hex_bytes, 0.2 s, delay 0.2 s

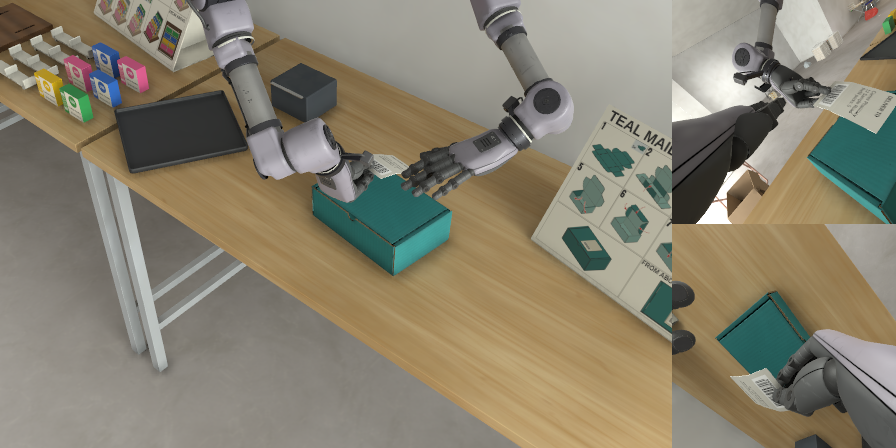R 62 917 1169, 53 24 81, -14 97 -20, 0, tips 15 41 124, 21 52 125, 5 51 126, -12 43 55, -28 41 51. L 210 909 1093, -26 96 -8, 91 27 30, 29, tips 56 -104 74, 30 -143 97, 5 -153 103, -20 -144 98, -44 -123 85. Base. Camera 1915, 0 67 74, 100 0 0

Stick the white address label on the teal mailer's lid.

7F780B802800800800FFF8008008008008008008008008008008008008008008009BF93A81884679871BAFF8008008008008008008007FD7ED800800800800800800800800800
